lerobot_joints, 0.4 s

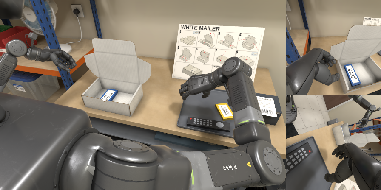R joints 50 46 -31 79 96 -83 -101, 545 -277 953, 48 15 -87, -30 95 0, 65, tips 15 7 124, 21 87 126, 4 87 126, -13 88 122, -27 89 109. L joints 31 49 -2 101 77 -75 34, 510 302 1043, 4 -67 -74, -100 -6 0, 31, tips 15 -24 124, 21 -70 126, 4 -70 125, -13 -70 121, -28 -73 109. Torso joints 309. Base. Camera -103 -316 1470, 72 31 -62, 34 -94 -7
{"right_j1.pos": 50.3, "right_j2.pos": 45.9, "right_j3.pos": -31.0, "right_j4.pos": 78.9, "right_j5.pos": 95.9, "right_j6.pos": -82.6, "right_j7.pos": -100.9, "right_grip.pos": 68, "right_thumb_x.pos": 14.9, "right_thumb_y.pos": 6.7, "right_thumb_z.pos": 124.5, "right_index_x.pos": 20.8, "right_index_y.pos": 86.9, "right_index_z.pos": 125.8, "right_middle_x.pos": 3.7, "right_middle_y.pos": 87.3, "right_middle_z.pos": 125.6, "right_ring_x.pos": -12.6, "right_ring_y.pos": 87.7, "right_ring_z.pos": 122.0, "right_little_x.pos": -27.2, "right_little_y.pos": 89.0, "right_little_z.pos": 109.3, "left_j1.pos": 31.4, "left_j2.pos": 49.0, "left_j3.pos": -1.7, "left_j4.pos": 100.6, "left_j5.pos": 76.8, "left_j6.pos": -75.4, "left_j7.pos": 33.8, "left_grip.pos": 32, "left_thumb_x.pos": 15.0, "left_thumb_y.pos": -23.7, "left_thumb_z.pos": 124.3, "left_index_x.pos": 20.8, "left_index_y.pos": -69.9, "left_index_z.pos": 125.8, "left_middle_x.pos": 3.6, "left_middle_y.pos": -69.6, "left_middle_z.pos": 125.2, "left_ring_x.pos": -12.6, "left_ring_y.pos": -70.4, "left_ring_z.pos": 121.3, "left_little_x.pos": -28.0, "left_little_y.pos": -73.1, "left_little_z.pos": 108.8, "t1.pos": 308.7, "forward.pos": 0.0, "left.pos": 0.0, "turn_left.pos": 0.0}

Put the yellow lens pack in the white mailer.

{"right_j1.pos": 58.6, "right_j2.pos": 44.8, "right_j3.pos": -31.0, "right_j4.pos": 51.5, "right_j5.pos": 96.8, "right_j6.pos": -94.4, "right_j7.pos": -124.8, "right_grip.pos": 68, "right_thumb_x.pos": 15.1, "right_thumb_y.pos": 7.0, "right_thumb_z.pos": 124.5, "right_index_x.pos": 20.8, "right_index_y.pos": 86.7, "right_index_z.pos": 125.8, "right_middle_x.pos": 3.7, "right_middle_y.pos": 87.5, "right_middle_z.pos": 125.7, "right_ring_x.pos": -12.5, "right_ring_y.pos": 87.6, "right_ring_z.pos": 122.0, "right_little_x.pos": -27.4, "right_little_y.pos": 90.3, "right_little_z.pos": 109.2, "left_j1.pos": 31.4, "left_j2.pos": 49.0, "left_j3.pos": -1.7, "left_j4.pos": 100.6, "left_j5.pos": 76.8, "left_j6.pos": -75.5, "left_j7.pos": 33.8, "left_grip.pos": 32, "left_thumb_x.pos": 15.1, "left_thumb_y.pos": -23.7, "left_thumb_z.pos": 124.1, "left_index_x.pos": 20.6, "left_index_y.pos": -69.5, "left_index_z.pos": 125.2, "left_middle_x.pos": 3.5, "left_middle_y.pos": -69.9, "left_middle_z.pos": 125.0, "left_ring_x.pos": -12.6, "left_ring_y.pos": -70.4, "left_ring_z.pos": 121.3, "left_little_x.pos": -28.0, "left_little_y.pos": -72.9, "left_little_z.pos": 108.8, "t1.pos": 308.7, "forward.pos": 0.0, "left.pos": 0.1, "turn_left.pos": 0.0}
